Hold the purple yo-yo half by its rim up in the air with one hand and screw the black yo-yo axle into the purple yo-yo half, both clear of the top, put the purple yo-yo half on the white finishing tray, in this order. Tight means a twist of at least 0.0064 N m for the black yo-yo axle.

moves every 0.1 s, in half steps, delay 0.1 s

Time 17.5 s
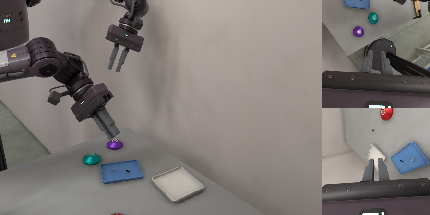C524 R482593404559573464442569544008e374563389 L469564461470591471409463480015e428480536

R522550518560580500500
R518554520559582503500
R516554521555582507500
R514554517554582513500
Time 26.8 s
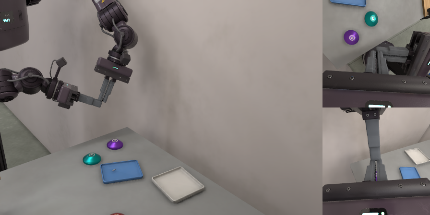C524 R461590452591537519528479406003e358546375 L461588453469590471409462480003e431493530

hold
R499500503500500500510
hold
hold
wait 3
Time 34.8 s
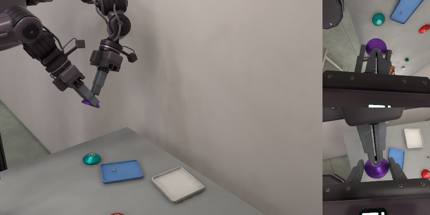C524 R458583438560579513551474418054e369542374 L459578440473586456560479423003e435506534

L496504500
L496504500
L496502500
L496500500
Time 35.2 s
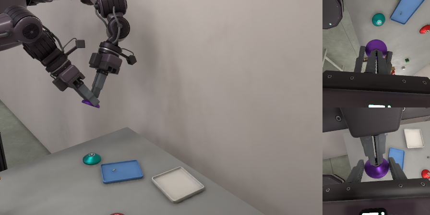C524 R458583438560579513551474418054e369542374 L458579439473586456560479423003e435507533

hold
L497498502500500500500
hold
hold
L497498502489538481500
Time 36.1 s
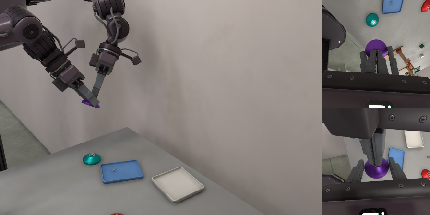C524 R458583438560579513551474418054e369542374 L458579439473586457505457410003e434501533

L499498503472588456500
L499500503472586456500
L498500501472586456500
L499500503472588456500
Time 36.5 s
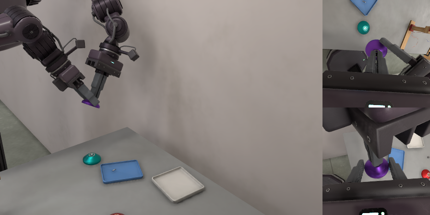C524 R458583438560579513551474418054e369542374 L458579439473586457436450441003e432494533

L499498503471588454500
L499498503471586454500
L499498503476580458510
L499500503485550474507e497500490
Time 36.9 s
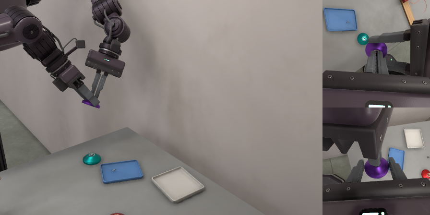C524 R459583438560579513551474418054e369542374 L458579439474586456404473506003e430489531

L498500501495518491500
L499500503499502498500
hold
hold
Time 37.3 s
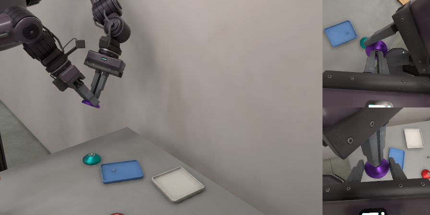C524 R458583439560579513551474418054e369542374 L458579439474586457404482522010e430489531

L497498502502492503500
L497498502512458521500
L497496502522422538500
L498498504529408546500
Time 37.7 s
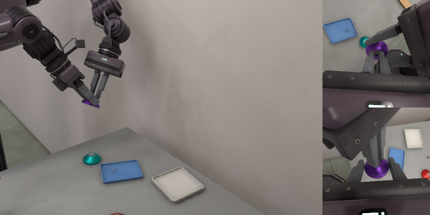C524 R458583438560579513551474418054e369542374 L458579439474586457404470499010e432492533

L498498504530406548500
L497498502530404548500
L497498502530404548500
L497498502530404548500
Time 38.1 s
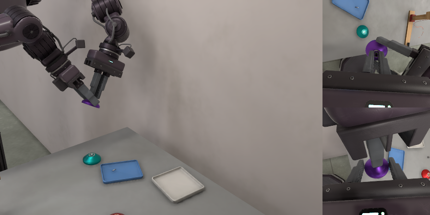C524 R458583438560579513551474418054e369542374 L458579439473586457447450432010e434498533

L498498504530406548500
L498498504528406549500
L497498502529404546500
L497498502530404548500
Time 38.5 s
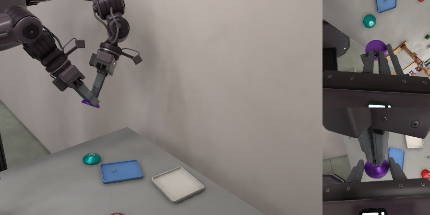C524 R458583438560579513551474418054e369542374 L458579439473586456526463411010e435506533

L497498502530406548500
L495498503530406548500
L495498503530404548500
L498498504530404548500e497512490
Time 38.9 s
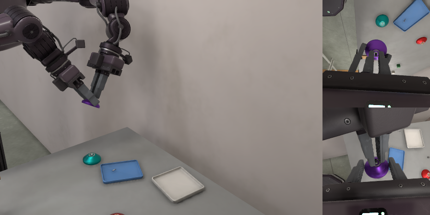C524 R458583438560579513551474418054e369542374 L458579439473586456587502451010e435512532

L498498504530406548500e497498490
L497498502530406548500e499496491
L497498502530404548500e500496493
L498496504530404548500e499500494
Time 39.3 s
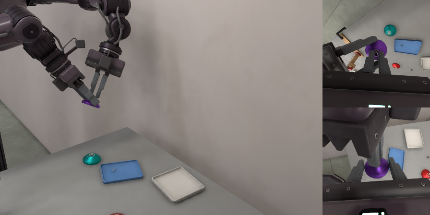C524 R458583439560579513551474418054e369542374 L458579439473586456589540523010e435512532

L498496504530404548500e499502491
L498500504530404548500e499504491
L498498504526410545500
L498498504516444528500
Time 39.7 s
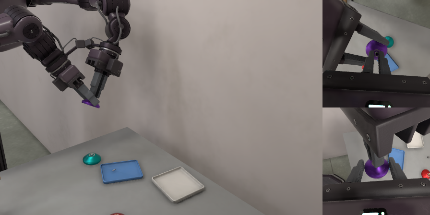C524 R458583438560579513551474418054e369543374 L458579439474586456531550581010e435514532

hold
hold
hold
hold
hold
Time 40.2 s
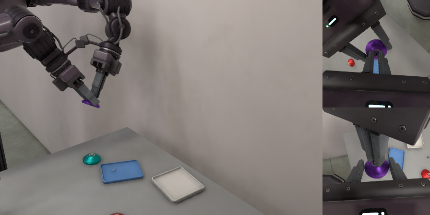C524 R458583438560579513551474418054e369543374 L459579439474586456514549586010e435514532

L495496503
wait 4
L498500504500500500497
hold
hold
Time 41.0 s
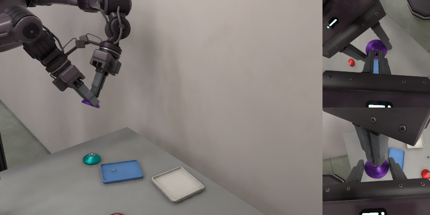C524 R458583438560579513551474418054e369543374 L458579440474586456514548586010e435514532

hold
L497498502500500500497
hold
L497498502498506497500
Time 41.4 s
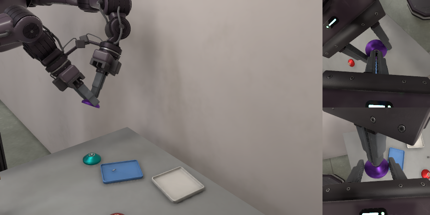C524 R458583438560579513551474418054e369543374 L458579440474586456514548587003e435514532

L497498502486540480504
L497498502475576461500
L498498504470592452500
L497498502470594452500
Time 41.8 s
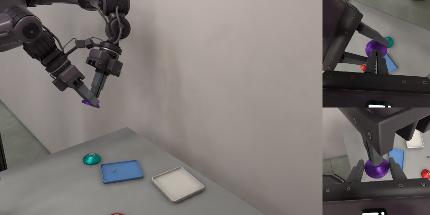C524 R458583438560579513551474418054e369542374 L458579440474586456562550560003e435511533

L497498502470596452500e499466498
L497498502469596451500
L497498502469594451500
L498498504470596452500
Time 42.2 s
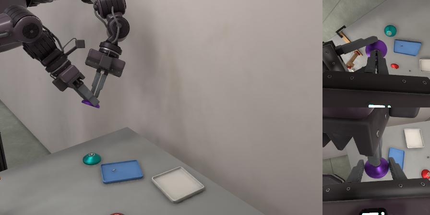C524 R458583438560579513551474418054e369542374 L458579439473586456596525489003e435504534

L498498504470596452500
L497500502469594451500
L497500502469594451500
L498498504472596451500
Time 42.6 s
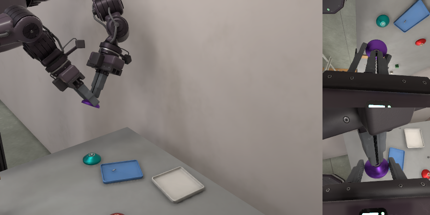C524 R458583438560579513551474418054e369543374 L458579440473586456565482426003e434498534

L499498503472596451500
L498500501470594452500e488472486
L498500501470594452500
L498498504470594452500
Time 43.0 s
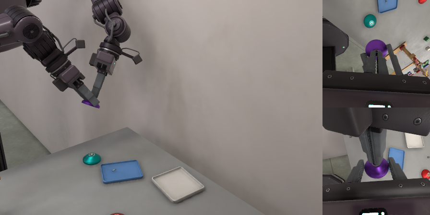C524 R458583438560579513551474418054e369543374 L458579439473586457489453413003e431491532

L498498504470594452500e496494493
L498498504469596451500e500502496
L498500504470596452500e501506497
L499500503470596452500e501508495
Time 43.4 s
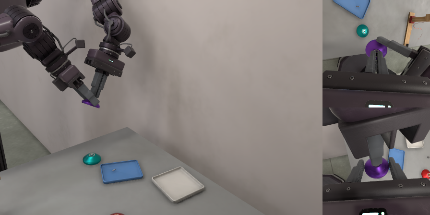C524 R458583439560579513551474418054e369543374 L458579440473586457421455459003e430489532

L499500503470596452500e502510496
L498500504473588453510e501508495
L498498504483554471507
hold
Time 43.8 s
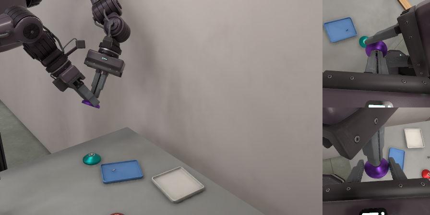C524 R458583439560579513551474418054e369543374 L458579440474586456404481520003e430489532

L499498503499504498500
R498498501
hold
hold
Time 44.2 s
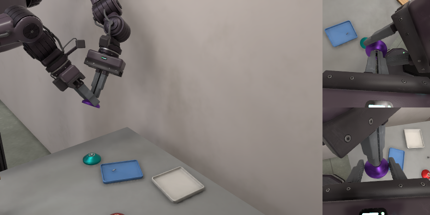C524 R459583438560579513551474418054e369543374 L458579440474586457404482522010e430490532

L497498502
L497498502502492503500
L497498502512458521500
L497498502523424540500
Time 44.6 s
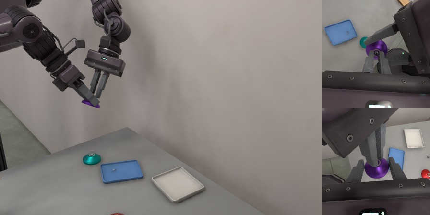C524 R458583438560579513551474418054e369543374 L458579440474586457404474507010e431491532

L497498502529408546500
L498498504530404548500
L498498504530404548500
L497498502530404548500
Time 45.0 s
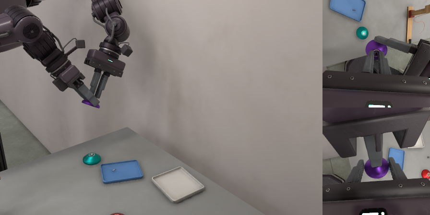C524 R458583438560579513551474418054e369543374 L458579440473586457439450438010e433497534

L497498502530404548500
L497498502530406548500
L497498502530406548500
L497498502530404548500
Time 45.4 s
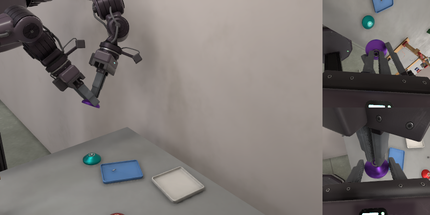C524 R458583438560579513551474418054e369543374 L458579439473586457516460410010e434504533

L495500503530404548500
L495500503530406548500
L497498502530406548500
L497498502530406548500
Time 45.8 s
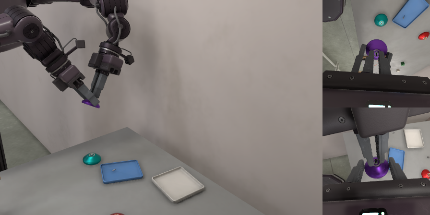C524 R458583439560579513551474418054e369543374 L458579439473586456582497443010e435511532

L497498502530404548500e499510491
L498498504530404548500e497502495
L498498504529406546500e498498497
L498500504530404548500e497496495
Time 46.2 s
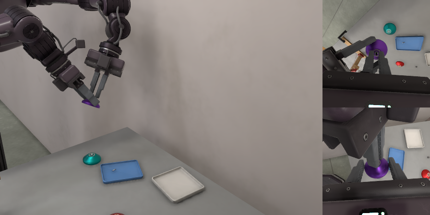C524 R458583439560579513551474418054e369543374 L458579439473586456592536514010e435513532

L498498504530404548500
L497498502530404548500e499502491
L495498503530404548500e499498494
L498496504528412544497
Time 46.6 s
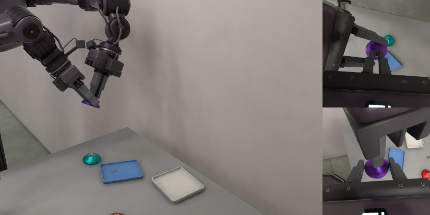C524 R458583438560579513551474418054e369543374 L458579439474586456540551576010e435513532

L496498505516444528500
L495500503
hold
L497498502500500500497
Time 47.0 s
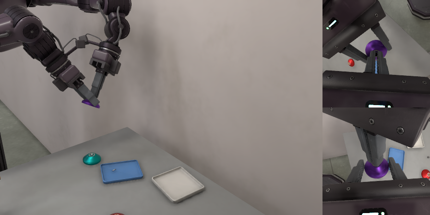C524 R459583438560579513551474418054e369543374 L458579440474586456513548587004e435515532

hold
hold
hold
L498498504486542480500e498484497
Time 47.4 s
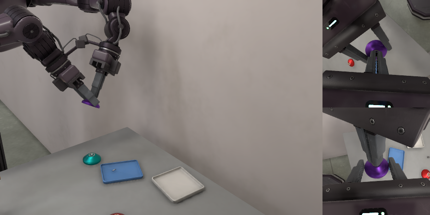C524 R458583438560579513551474418054e369543374 L458579440474586456513548587003e435515532

L498498504474582459504
L497498502470594452500
L497498502470594452500
L498498501470596452500e498468497
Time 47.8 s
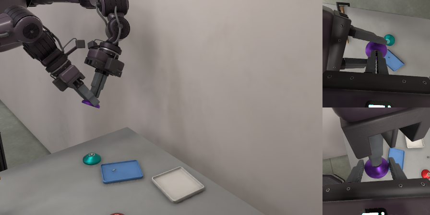C524 R458583438560579513551474418054e369543374 L458579440473586456576547545003e435509533

L498498501469596451500
L497498502469596451500
L497498502470596452500
L497498502470596452500
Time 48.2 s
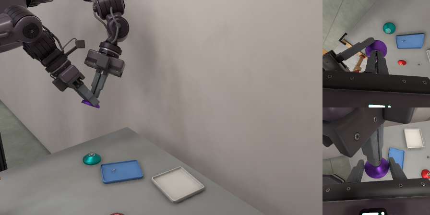C524 R458583438560579513551474418054e369543374 L458579440473586456594515470003e434502534

L497498502470594452500
L497498502470594452500e492468493
L497498502469596451500
L497498502470596452500
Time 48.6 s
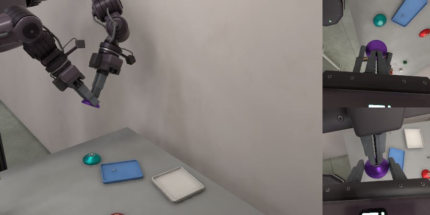C524 R458583439560579513551474418054e369543374 L458579440473586457548473417003e433495534

L497500502470596452500
L497500502470596452500
L497498502470594452500
L498498504470594452500e496496489
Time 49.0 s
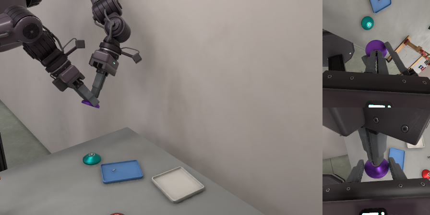C524 R458583439560579513551474418054e369543374 L458579439473586457469450419003e430490532

L498498504470596452500e500504496
L498500504470596452500e502508496
L498500504470596452500e501508495
L498500504472596451500e500508493
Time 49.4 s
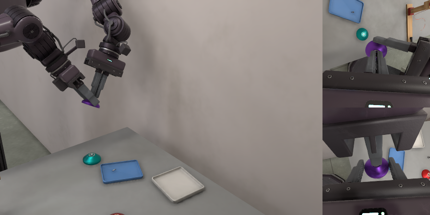C524 R458583439560579513551474418054e369543375 L458579439473586456411461477003e430490532

L498500504474588455510e501508495
L498498504484556472507
hold
L498500504499502498500
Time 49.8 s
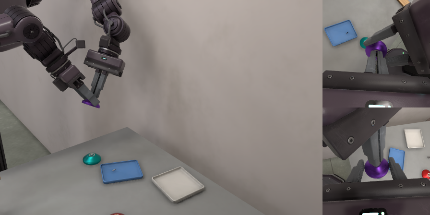C524 R458583439560579513551474418054e369543375 L458579439474586457404482521003e430489532

hold
hold
L498496501502492503500
L498498501512460521500
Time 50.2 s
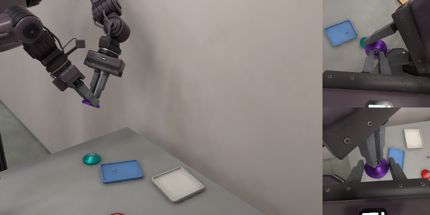C524 R459583438560579513551474418054e369543374 L458579440474586457404481519010e430490532

L499498503523424540500
L498498504529406546500
L498498504530404548500
L497498502530406548500
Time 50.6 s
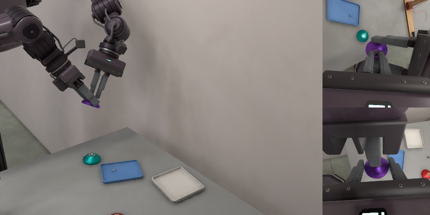C524 R459583438560579513551474418054e369543374 L458579439473586457419456462010e432493533

L497498502530404548500
L497498502530404548500
L498498504530404548500
L497498502530406548500
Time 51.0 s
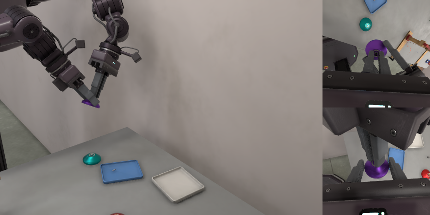C524 R458583438560579513551474418054e369543374 L458579439473586457496454411010e434502534

L497498502530406548500
L495498503530406548500
L495498503530404548500
L497500502529404546500
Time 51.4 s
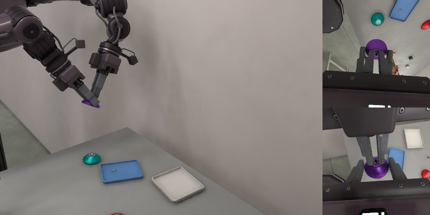C524 R458583438560579513551474418054e369543374 L458579439473586456570486430010e435509533

L497500502530406548500
L498498504530406548500e499512487
L497498502530406548500e499500491
L498498504530404548500e500496496
